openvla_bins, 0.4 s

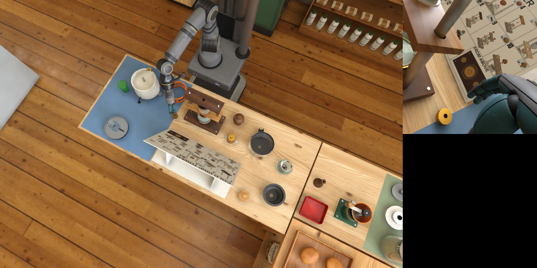R -143 -150 1347, 4 28 96, 2 96 -28, 71, tips 13 -3 104, 18 81 105, 3 81 105. Base. Camera 1346, -3 -28 -96

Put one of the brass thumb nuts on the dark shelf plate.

128 128 130 128 127 126 224 128 128 128 128 128 128 128 128 128 128 128 128
